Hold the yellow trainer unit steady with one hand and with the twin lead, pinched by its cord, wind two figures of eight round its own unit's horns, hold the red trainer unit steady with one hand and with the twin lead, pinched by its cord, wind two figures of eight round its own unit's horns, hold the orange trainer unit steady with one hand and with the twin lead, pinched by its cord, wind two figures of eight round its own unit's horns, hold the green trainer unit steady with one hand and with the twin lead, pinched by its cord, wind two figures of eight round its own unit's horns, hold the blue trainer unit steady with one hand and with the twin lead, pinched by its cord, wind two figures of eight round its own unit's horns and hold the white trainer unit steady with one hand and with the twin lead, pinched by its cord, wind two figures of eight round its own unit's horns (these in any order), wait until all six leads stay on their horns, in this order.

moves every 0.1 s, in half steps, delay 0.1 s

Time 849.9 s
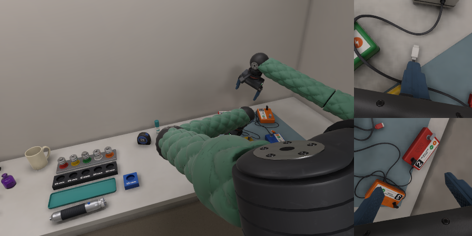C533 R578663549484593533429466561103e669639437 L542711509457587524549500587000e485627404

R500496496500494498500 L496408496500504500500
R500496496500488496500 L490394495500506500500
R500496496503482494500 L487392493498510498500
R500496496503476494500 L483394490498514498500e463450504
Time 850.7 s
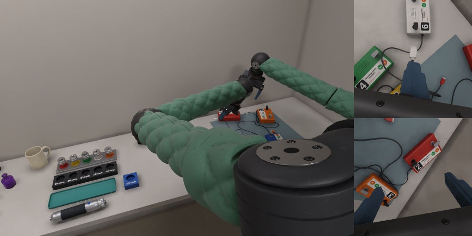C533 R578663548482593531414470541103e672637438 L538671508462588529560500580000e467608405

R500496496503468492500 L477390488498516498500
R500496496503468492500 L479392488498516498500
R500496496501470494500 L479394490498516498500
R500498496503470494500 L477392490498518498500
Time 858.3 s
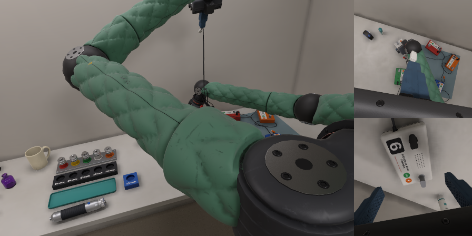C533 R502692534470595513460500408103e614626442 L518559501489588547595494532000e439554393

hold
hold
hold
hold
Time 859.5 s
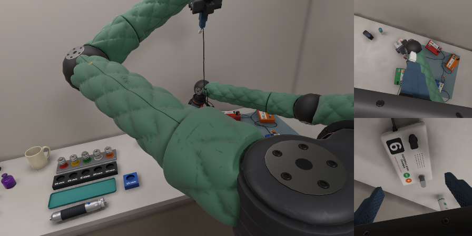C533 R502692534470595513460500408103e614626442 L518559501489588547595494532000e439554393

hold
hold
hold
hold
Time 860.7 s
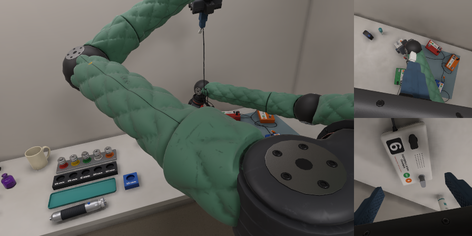C533 R502692534470595513460500408103e614626442 L518559501489588547595494532000e439554393

hold
hold
hold
hold
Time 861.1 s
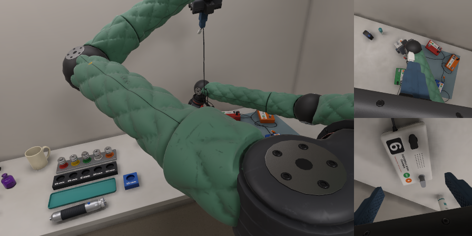C533 R502692534470595513460500408103e614626442 L518559501489588547595494532000e439554393

hold
hold
hold
hold
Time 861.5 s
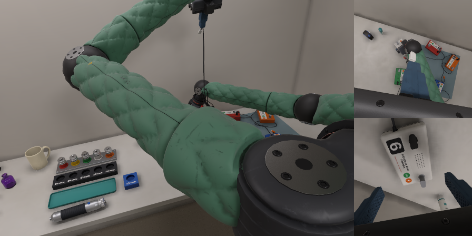C533 R502692534470595513460500408103e614626442 L518559501489588547595494532000e439554393

hold
hold
hold
hold
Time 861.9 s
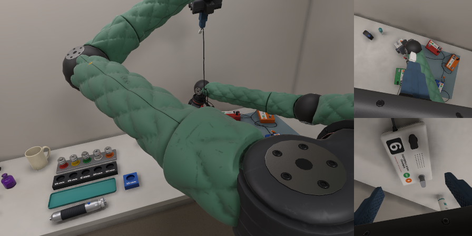C533 R502692534470595513460500408103e614626442 L518559501489588547595494532000e439554393

hold
hold
hold
hold
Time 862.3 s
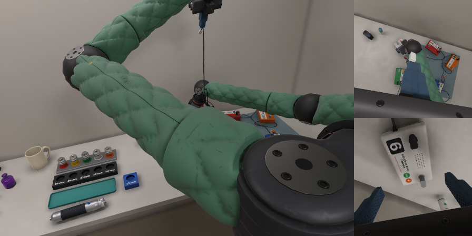C533 R502692534470595513460500408103e614626442 L518559501489588547595494532000e439554393

hold
hold
hold
hold
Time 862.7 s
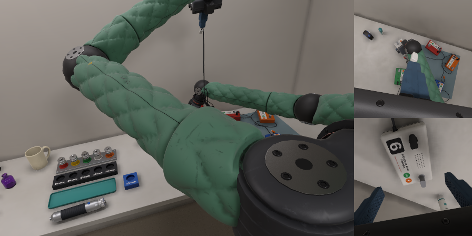C533 R502692534470595513460500408103e614626442 L518559501489588547595494532000e439554393

hold
hold
hold
hold
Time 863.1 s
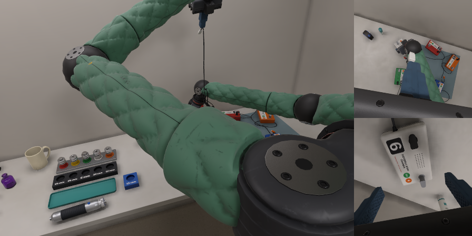C533 R502692534470595513460500408103e614626442 L518559501489588547595494532000e439554393

hold
hold
hold
hold
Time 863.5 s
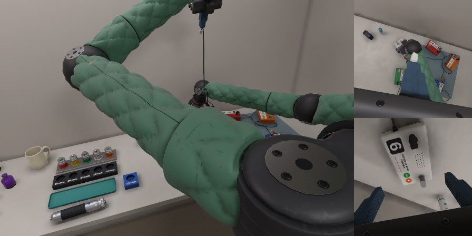C533 R502692534470595513460500408103e614626442 L518559501489588547595494532000e439554393

hold
hold
hold
hold
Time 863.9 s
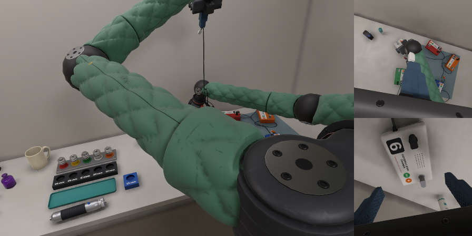C533 R502692534470595513460500408103e614626442 L518559501489588547595494532000e439554393

hold
hold
hold
hold
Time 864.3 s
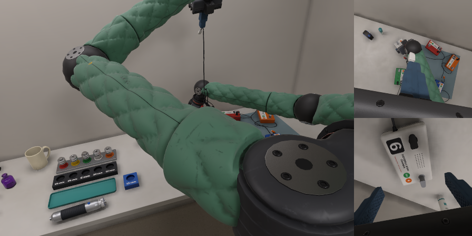C533 R502692534470595513460500408103e614626442 L518559501489588547595494532000e439554393

hold
hold
hold
hold
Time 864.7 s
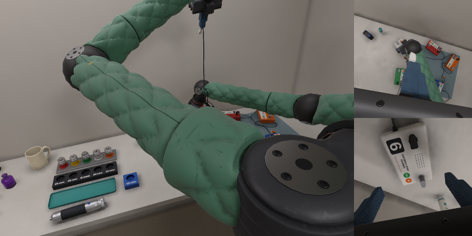C533 R502692534470595513460500408103e614626442 L518559501489588547595494532000e439554393

hold
hold
hold
R535482514500500500490e495482508 L499498494
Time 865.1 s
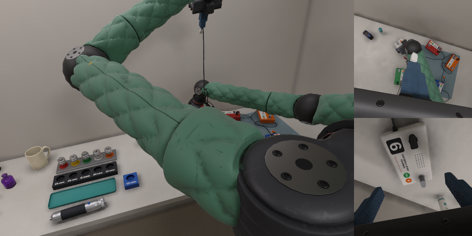C533 R502692534470595513460500408103e614626442 L518559501489588547595494532000e439554393

R565470529500500500480e523480514 L493500489
R586462539 L491500487
R583466535500500502481 L491500485
R583464537 L489500485
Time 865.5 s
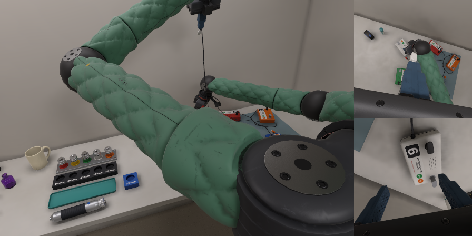C533 R512687539470595513460500408083e623625445 L516560500489588547595494532000e438555391

R577462530502498500491 L486500484
R572450521508494501500 L480502482
R567438509512492503493 L476504479
R559428496518490504500e569490509 L476504475
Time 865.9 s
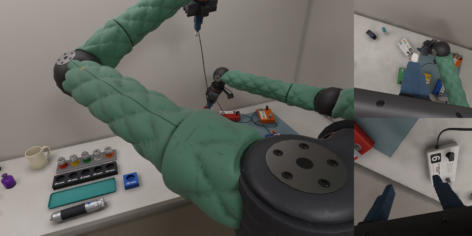C533 R529679545469594515462502408065e637624447 L512561497489588547595494532000e434556388

R554420487522486504493 L473504473
R548418483522486504500 L473504473
R546420481522486504495 L472504475
R541420476524486504500 L474506477
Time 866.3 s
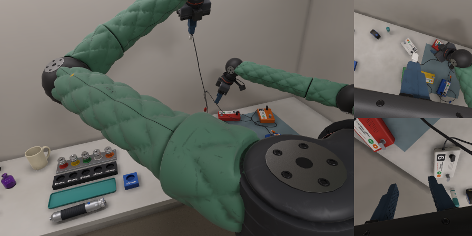C533 R540664543465590526470515406051e657623448 L506562492489587547595494532000e429558382

R536424465526486505500 L476504479
R519434448524486502500 L487502487
R509440433524486500500 L495500491
R500448426524486500500 L500498496
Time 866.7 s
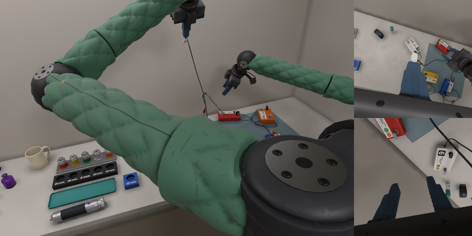C533 R547650538461584537478530407046e674622445 L501564489489587547595494532000e425559377

R498452423526486501500
R492452421524488502500
R486456422522490502500e517500496
R467470428516492500500e490504501
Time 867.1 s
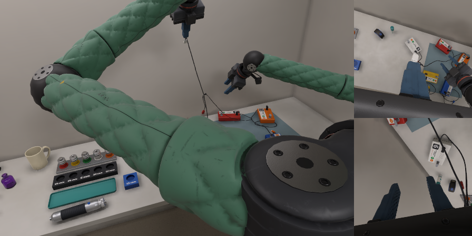C533 R546638520456575549487548413046e684623443 L501564488489588547595494532000e425560377

R446482434512494499500e461510506 L500496498
R429496443
R429502450 L498498498
R451504469
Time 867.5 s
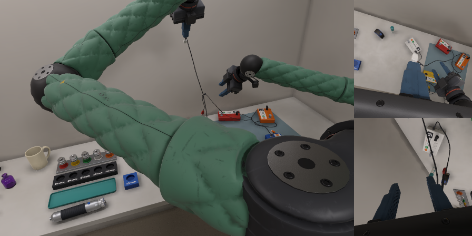C533 R536634507454571554491556418046e680624443 L501564488489588547595494532000e425560377

L502496496
hold
R506494497
hold
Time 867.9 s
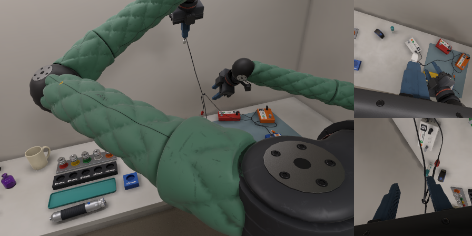C533 R529635504454571554491556418046e674626444 L501564488490588547595494532000e425560377

hold
hold
R504498498 L504496500
hold
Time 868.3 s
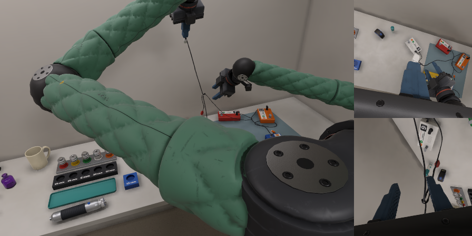C533 R530635503454571553491556418046e674626444 L501564488489588547595494532000e425560377

R506496499
hold
hold
hold
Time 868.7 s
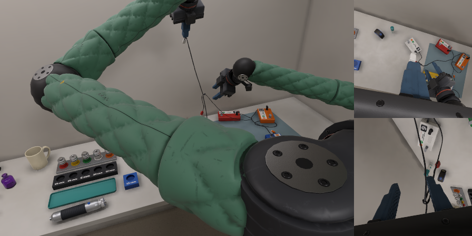C533 R530635503454571553491556418046e675625444 L501564489489588547595494532000e425559377

hold
hold
hold
hold
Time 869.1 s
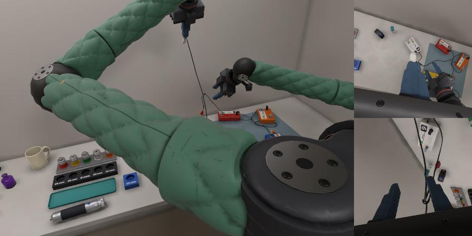C533 R530635503454571553491556418046e675625444 L501564489489588547595494532000e425559378

hold
hold
hold
hold
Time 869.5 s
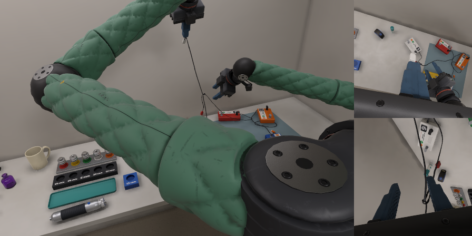C533 R530635503454571553491556418046e675625444 L501564489489588547595494532000e425559378

hold
hold
hold
hold
